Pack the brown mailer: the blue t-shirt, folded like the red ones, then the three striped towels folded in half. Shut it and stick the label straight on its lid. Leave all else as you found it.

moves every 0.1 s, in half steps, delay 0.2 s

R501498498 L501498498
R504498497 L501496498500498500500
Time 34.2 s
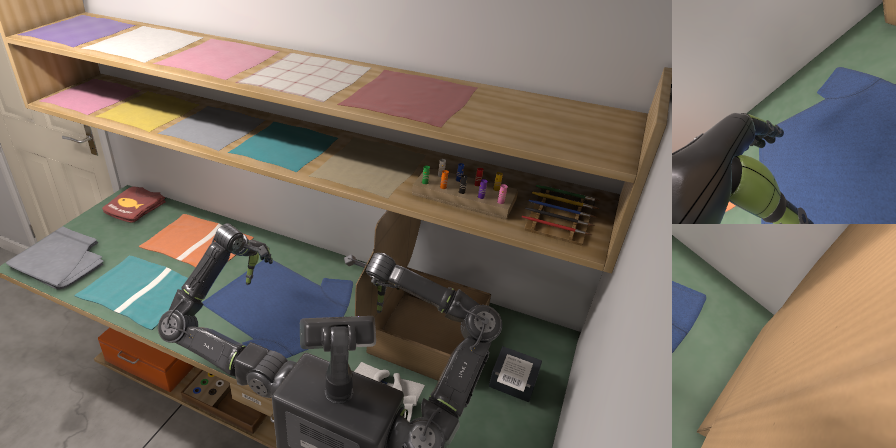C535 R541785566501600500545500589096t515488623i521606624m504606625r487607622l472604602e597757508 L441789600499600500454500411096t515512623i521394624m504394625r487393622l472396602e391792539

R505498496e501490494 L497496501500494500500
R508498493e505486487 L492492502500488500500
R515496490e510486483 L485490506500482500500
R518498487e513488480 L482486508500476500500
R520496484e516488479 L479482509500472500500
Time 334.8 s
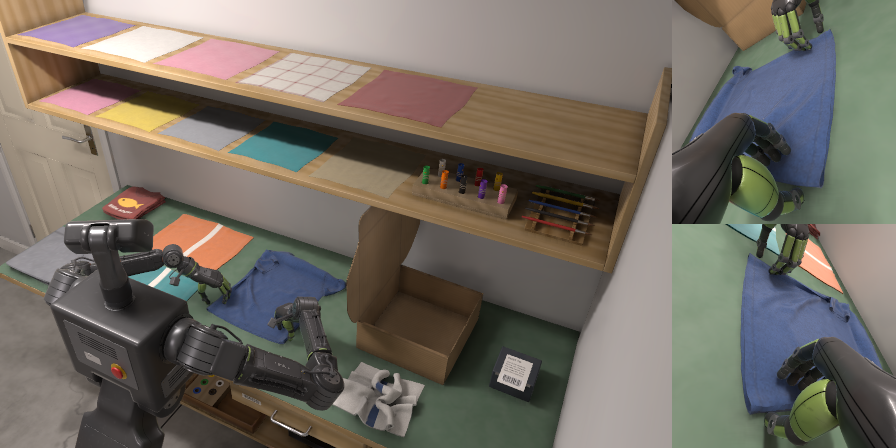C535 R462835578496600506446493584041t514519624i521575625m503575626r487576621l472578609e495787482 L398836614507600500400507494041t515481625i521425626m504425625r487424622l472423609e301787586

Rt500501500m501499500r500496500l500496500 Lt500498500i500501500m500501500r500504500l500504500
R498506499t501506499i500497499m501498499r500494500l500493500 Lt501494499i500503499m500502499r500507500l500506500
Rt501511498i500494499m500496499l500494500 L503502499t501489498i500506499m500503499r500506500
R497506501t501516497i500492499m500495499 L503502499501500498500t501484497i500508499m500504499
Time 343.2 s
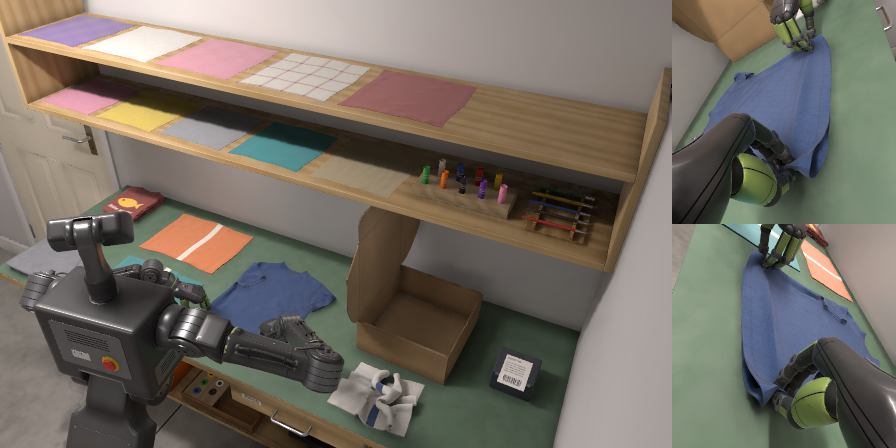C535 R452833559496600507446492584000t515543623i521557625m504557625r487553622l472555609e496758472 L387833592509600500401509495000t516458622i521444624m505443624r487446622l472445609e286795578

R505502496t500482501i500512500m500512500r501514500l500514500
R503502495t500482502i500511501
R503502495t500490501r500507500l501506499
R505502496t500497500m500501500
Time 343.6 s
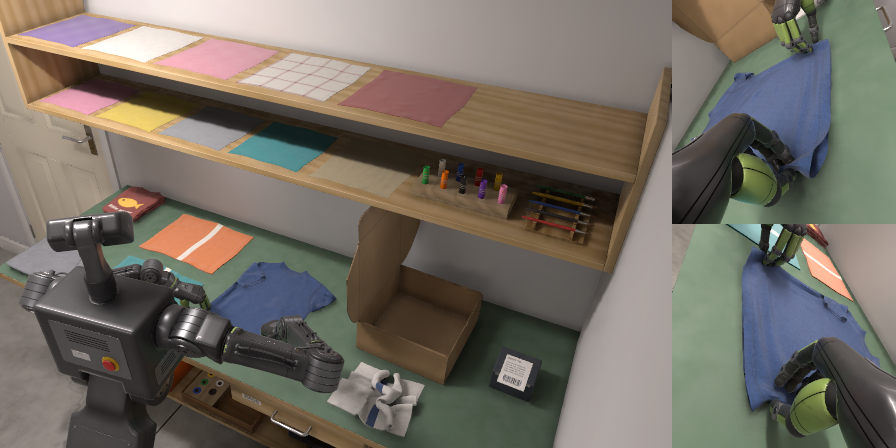C535 R453834559496600507446492584025t515527624i521568625m504568625r488567622l472569609e496757472 L387833592509600500401509495000t516458622i521444624m505443624r487446622l472445609e286795578

R505500496
R502490497
R502478497500502500500t500500501
R505458498
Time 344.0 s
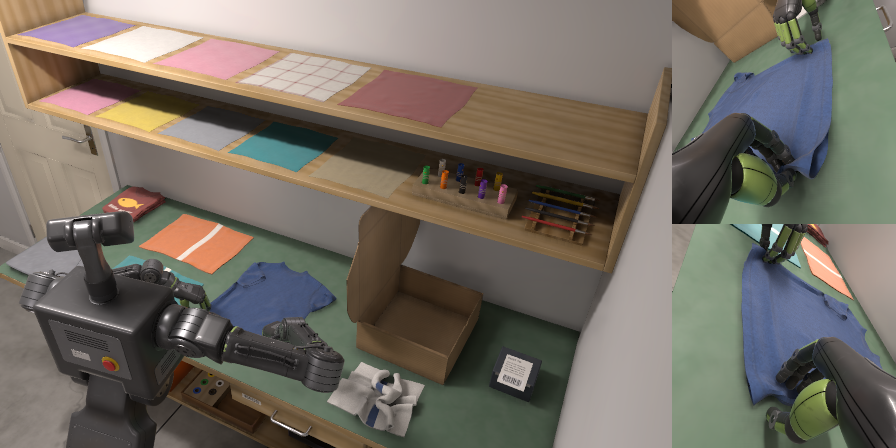C535 R455834558496600507446492584030t515525624i521570625m504569625r487570622l473572609e496756471 L387833592509600500401509495000t516458622i521444624m505443624r487446622l472445609e286795578

R509442500500504500500t500499500m500501500l500501500
R507442508500504500500
R504448518500504500500t500498500i500501500r500501500l500502500
R498456533500504500500t500499500m500501500
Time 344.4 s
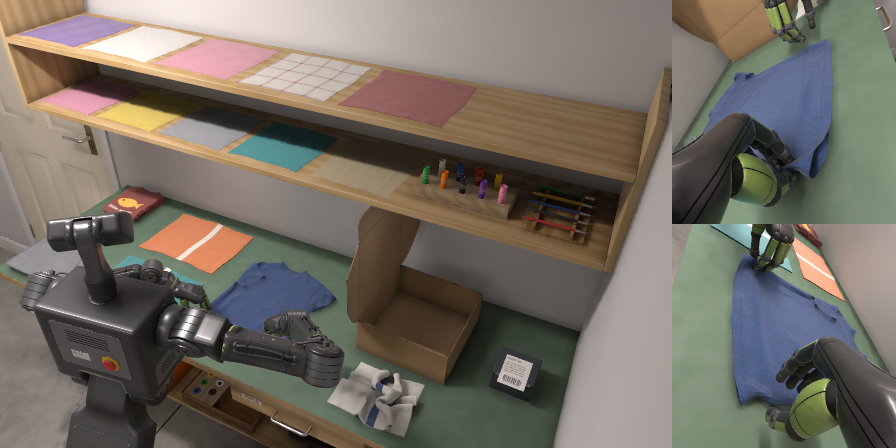C535 R456823558496600507448492585031t515524624i521570625m504570625r487570622l473572609e496749469 L387833592509600500401509495000t516458622i521444624m505443624r487446622l472445609e286795578

R492462551t500498500i500502500m500502500r500502500
R487468568501502498500
R483470580t500498500i500502500m500502500r500502500l500502500
R479472587499502497500
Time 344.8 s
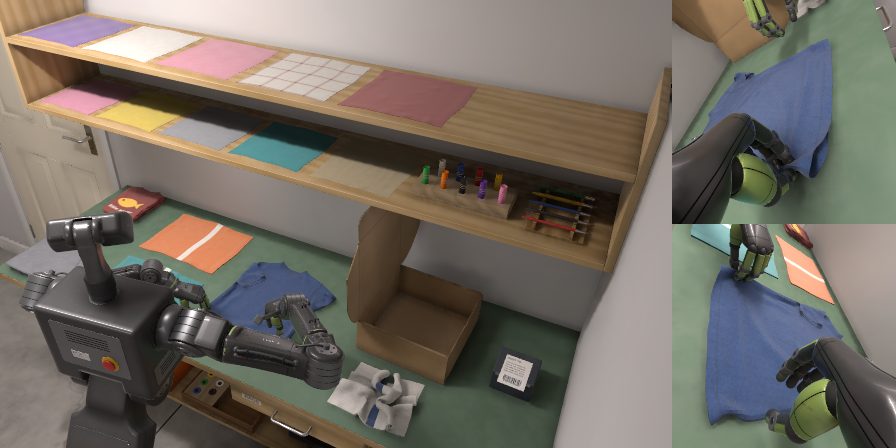C535 R455815569496600507450492586034t515522624i521571625m504572625r487572622l473574609e496758475 L387833592508600500401508495000t516458622i521444624m505443624r487446622l472445609e286795578

R476476592t500498500i500502500m500502500r500502500l500502500
R474482596500502500500m500501500
R475486594500504500500m500501500r500502500l500502500
R476490585i500501500e475524591
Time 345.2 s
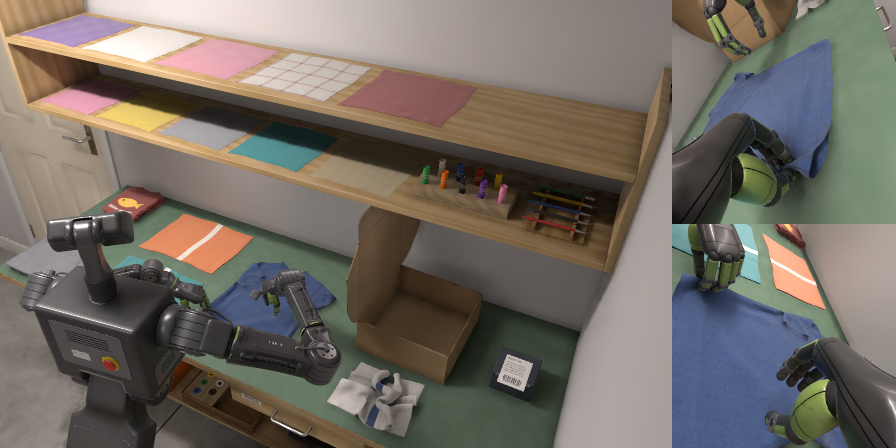C535 R451811589496600506450493587038t515520624i521573625m504574625r487574622l473576609e493775496 L387833592509600500401508495000t516458622i521444624m505443624r487446622l472445609e286795578

R474492579501502498500
R474498575
R475502571501502498500
R475506571
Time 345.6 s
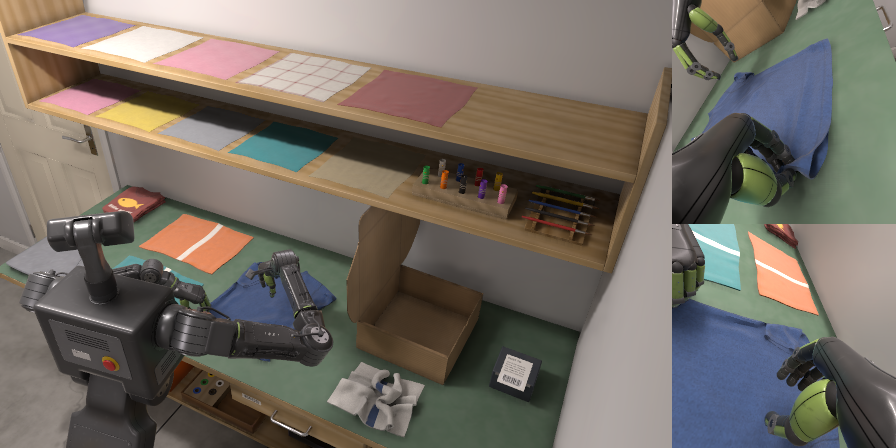C535 R445810607496600505452494587039t515520624i521574626m504574625r487575622l473577609e486779515 L387833592509600500401509495000t516458622i521444624m505443624r487446622l472445609e286795578

R475510571501502498500
R472512571
R470516570499502497500
R470520570
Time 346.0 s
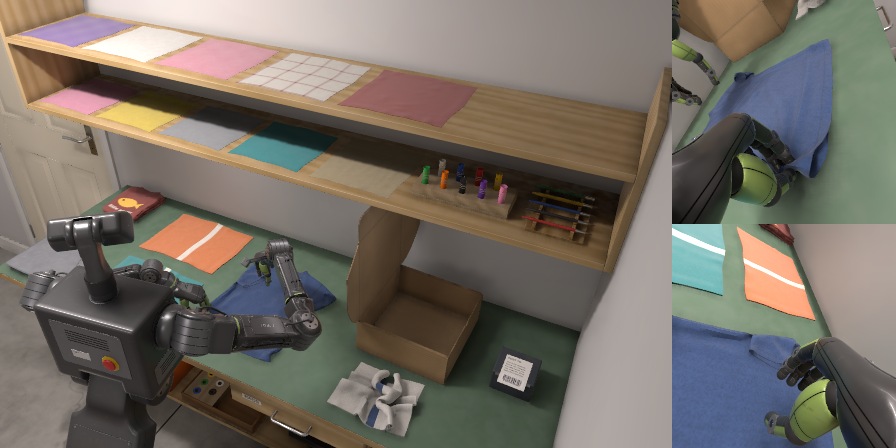C535 R440812623497600505453494588039t515520624i521574626m504574625r487575622l473577609e477781529 L387833592509600500401509495000t516458622i521444624m505443624r487446622l472445609e286795578

R470524570500502500500
R468528569
R469530568501502498500
R470530561
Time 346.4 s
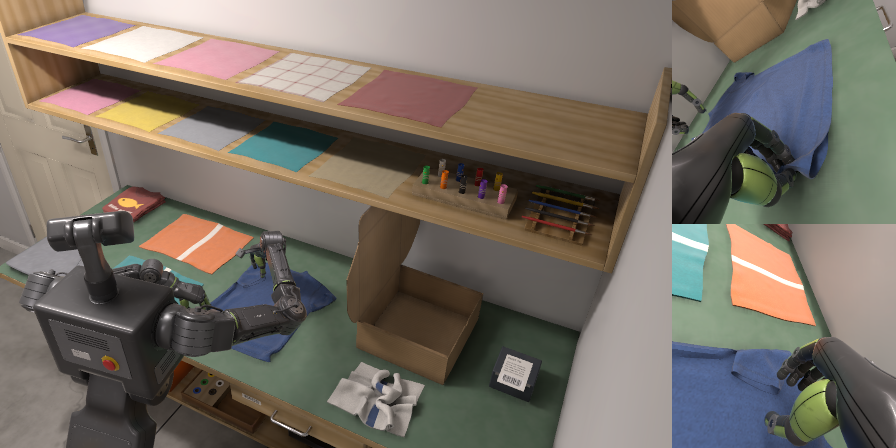C535 R433818638498600503454496588039t515520624i521574626m504574625r487575622l473577609e465780543 L387833592509600500401509495000t516458622i521444624m505443624r487446622l472445609e286795578

R474528552
R481522535
R490512522502502501500
R497504510
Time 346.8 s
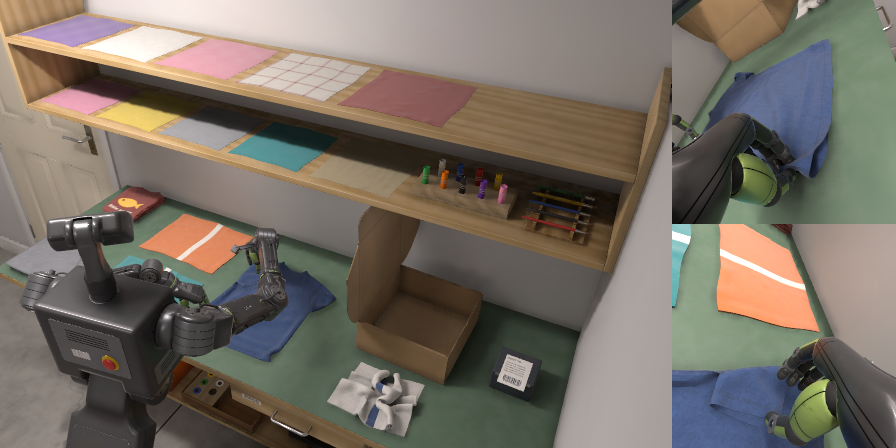C535 R427824650499600503454497589039t515520624i521574626m504574625r487575622l473577609e453778553 L387833592509600500401509495000t516458622i521444624m505443624r487446622l472445609e286795578

hold
hold
hold
hold
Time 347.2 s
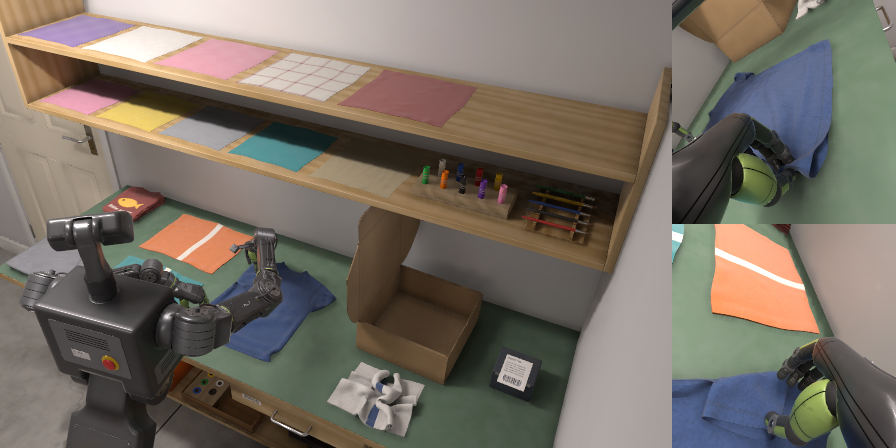C535 R427825651498600503455496589039t515520624i521574626m504574625r487575622l473577609e451778554 L387833592509600500401509495000t516458622i521444624m505443624r487446622l472445609e286795577

hold
R499502497
R502508497
R504520497
R503528499
R503534499
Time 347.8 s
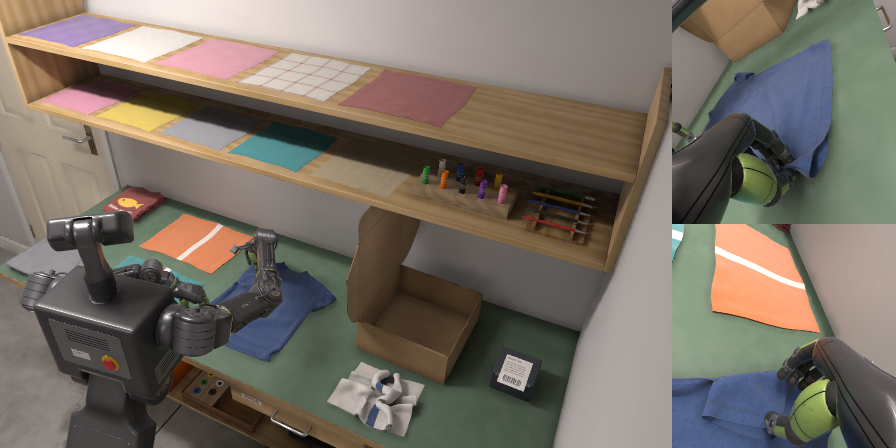C535 R427826651498600503455496589039t515520624i521574626m504574625r487575622l473577609e450778554 L387833592509600500401509495000t516458622i521444624m505443624r487446622l472445609e286795577

R505532498
R504522497
R503512499
Rt500499500
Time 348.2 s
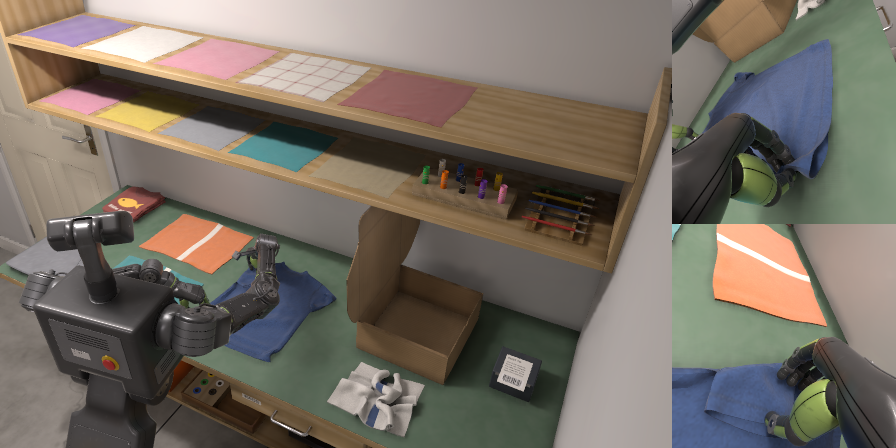C535 R428834652498600503455497589039t515520624i521574626m504574625r487575622l473577609e448780555 L387833592509600500401509495000t516458622i521444624m505443624r487446622l472445609e286795578

R502504497t500501500i500499500r500495500l500495500
Rt500507499i500496499m500499500r500494500l500493500
Rt501514498i500493499m500497500
Rt501518496i500491498m500496499 L501498498
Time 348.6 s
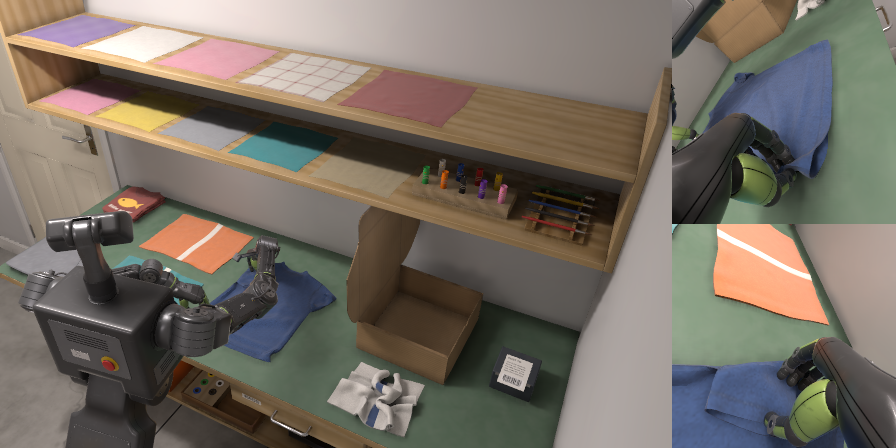C535 R428834652498600503455496589039t515519624i521574625m504574625r487573622l473575609e447780555 L387833592509600500401509495000t516458622i521444624m505443624r487446622l472445609e286795578

R502504497502500501500t501516497m500496499r500498500
Rt501511498i500494499m500495499r500497500l500497500
Ri500495500r500496500
R501500494500500500500t500504499i500495500m500496500r500496500l500496500
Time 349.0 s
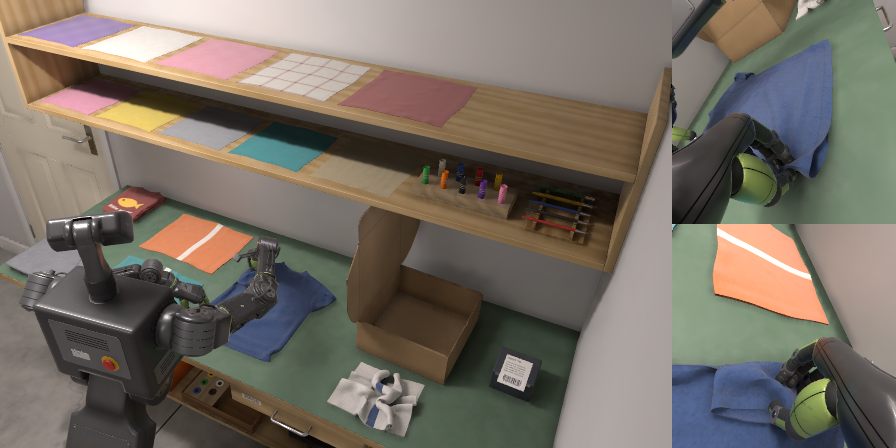C535 R428835652498600504455495589017t516536621i521566624m504570624r487569622l473570609e447780555 L387833592509600500401509495000t516458622i521444624m505443624r487446622l472445609e286795578

Rt500504499i500495499m500496500r500496500l500496500
R501502494502500501500t500504499i499495499m500496500r500496500l500496500
Rm500496500
Rt500503500i500496500m500496500r500497500l500498500
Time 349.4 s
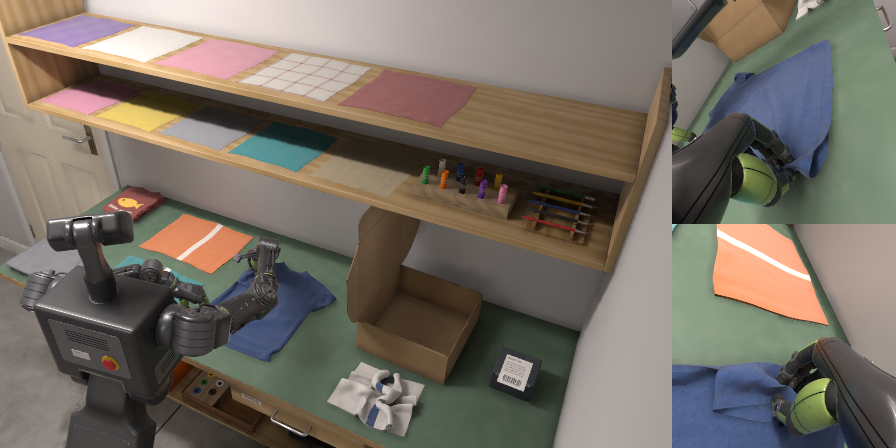C535 R428835652498600505455495589008t516541620i521561624m504565624r487564622l473566609e448781554 L387833592509600500401509495000t516458622i521444624m505443624r487446622l472445609e286795578

Rt500503500l500498500
Rt500504499i500496499m500497499r500498500l500497500
Rt500505499i500495499m500496500r500497500l500497500
Rl500497500
Ri500495499m500497500
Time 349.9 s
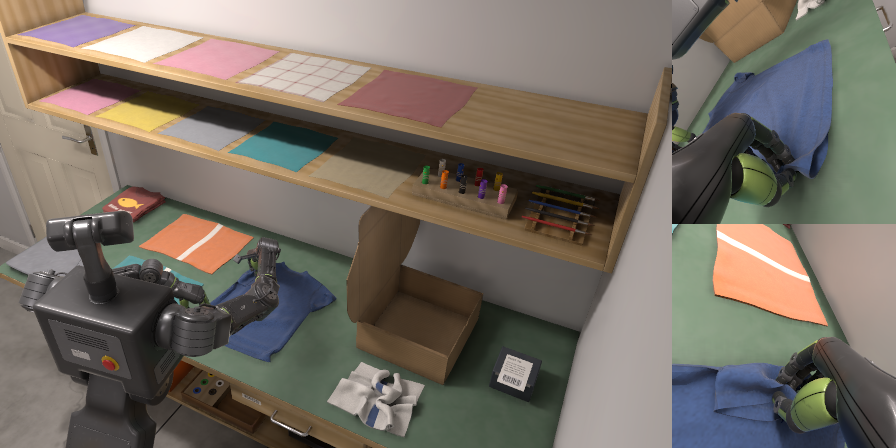C535 R428835652497600506455494589002t516543621i521559624m504562624r487560622l473562609e448781554 L387833592509600500401509495000t516458622i521444624m505443624r487446622l472445609e286795577

Ri500494498m500497499r500498500l500498500
Rt500506498m500496499r500498500l500498500
Ri500494498
R500500496
Ri499493498r500499500l500499500
R500500496
R500498496m500497499
Rt500507497r500499500
Ri500493498l500499500
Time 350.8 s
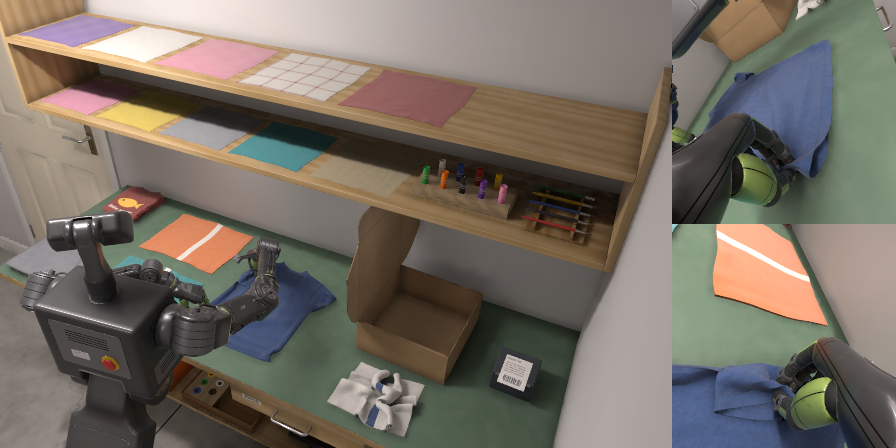C535 R428835652497600505455494589000t516544621i521558624m504558624r487555622l473557609e448781554 L387833592509600500401509495000t516458622i521444624m505443624r487446622l472445609e286795578

hold
Ri500492498
hold
Rr500499500
Rt500508497m500497499
R502498497 L501496498
R503492495502500501500l500499500 L502490497
R507484492503498502500i499492497 L505486496
R509478491505498503500 L508482493501502503500
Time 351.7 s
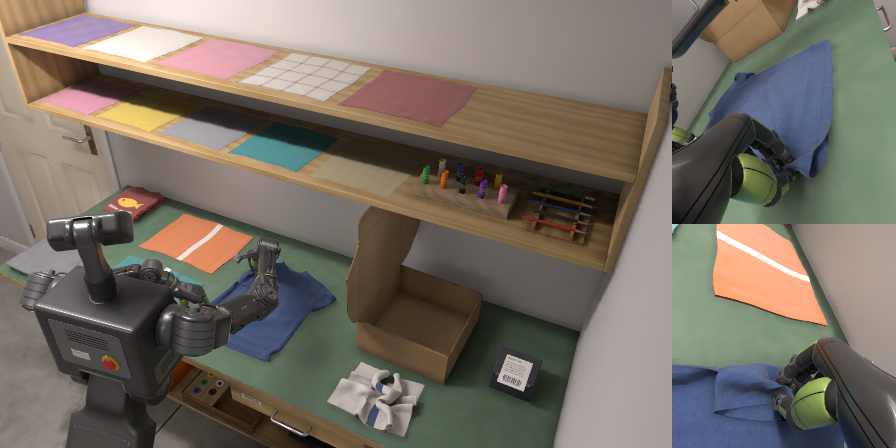C535 R428834652497600506455494589000t516544621i521557625m504556624r487554622l472556609e449781553 L387832592509600500401509495000t516458622i521444624m505443624r487446622l472445609e286795578

R512474491505498503500 L511480492
R515474490505498503500 L515480490501500503500
R519474486507498504500 L518480487501500503500
R525474484507498504500 L524480486
